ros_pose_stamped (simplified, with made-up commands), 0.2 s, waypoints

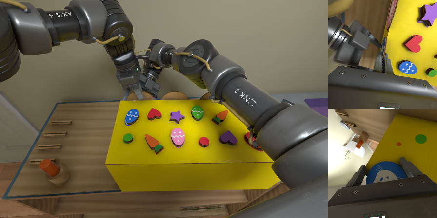R 594 -59 208, -57 62 -54, -23 -75 -62, 96. L 573 -80 276, -6 -20 -98, -96 29 0, 3. Base. Head -18 47. Camera 126 -25 672, 65 -21 -73, -31 -95 0
right_pose: {position: {x: 0.5939, y: -0.0589, z: 0.2084}, orientation: {x: -0.876, y: 0.001, z: 0.327, w: 0.353}}
right_gripper: {position: 0.0962}
left_pose: {position: {x: 0.5731, y: -0.0798, z: 0.2756}, orientation: {x: 0.591, y: -0.800, z: 0.064, w: 0.085}}
left_gripper: {position: 0.0032}
base: {forward: 0.0000, left: 0.0000, turn_left: 0.000}
head: {pan: -0.316, tilt: 0.817}

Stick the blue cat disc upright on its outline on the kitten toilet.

left_pose: {position: {x: 0.5724, y: -0.0795, z: 0.2754}, orientation: {x: 0.591, y: -0.799, z: 0.064, w: 0.086}}
left_gripper: {position: 0.0202}
